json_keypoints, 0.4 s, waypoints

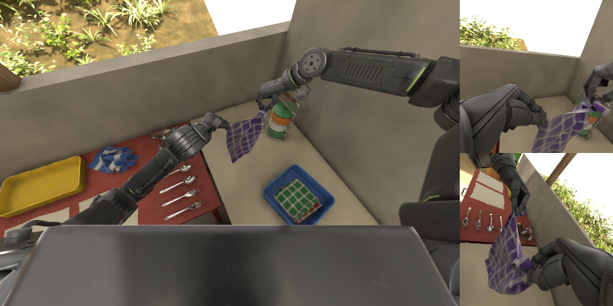R 543 -130 1174, 0 0 -100, 34 94 0, 1, tips 15 34 103, 20 47 105, 6 47 104, -9 36 47, -18 35 42. L 469 15 1163, 30 -69 -66, -91 -41 1, 0, tips 13 -36 106, 21 -41 105, 6 -40 106, -8 -36 47, -18 -35 43. Base. Head 0 60. Camera 121 -1 1578, 50 0 -87, 0 -100 0
{"right": {"points": [542.9, -129.9, 1293.9, 539.2, -139.4, 1173.9, 546.4, -119.7, 1174.0], "thumb": [14.8, 33.6, 102.6], "index": [19.9, 47.2, 104.7], "middle": [5.8, 47.1, 104.0], "ring": [-8.5, 36.4, 46.9], "little": [-18.4, 35.4, 42.5]}, "left": {"points": [433.2, 97.7, 1242.1, 460.3, 10.7, 1163.4, 478.6, 18.8, 1163.3], "thumb": [13.4, -35.6, 105.6], "index": [21.1, -41.3, 105.3], "middle": [6.1, -40.0, 106.5], "ring": [-8.5, -35.7, 47.2], "little": [-18.3, -35.0, 42.7]}, "base": [0.0, 0.0, 0.000], "head": [0.000, 1.046]}

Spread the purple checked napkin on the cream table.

{"right": {"points": [543.1, -130.8, 1293.7, 539.4, -139.9, 1173.7, 546.6, -121.2, 1173.7], "thumb": [14.9, 46.6, 97.6], "index": [18.1, 39.8, 101.8], "middle": [4.8, 42.1, 101.8], "ring": [-8.6, 36.6, 46.9], "little": [-18.1, 35.4, 42.4]}, "left": {"points": [433.3, 97.9, 1246.6, 459.8, 12.3, 1166.1, 478.4, 20.6, 1166.0], "thumb": [15.3, -62.2, 94.2], "index": [16.5, -30.1, 100.3], "middle": [3.1, -28.0, 98.3], "ring": [-8.0, -34.5, 47.6], "little": [-18.1, -34.9, 42.7]}, "base": [-0.1, 0.0, -0.001], "head": [0.002, 1.046]}
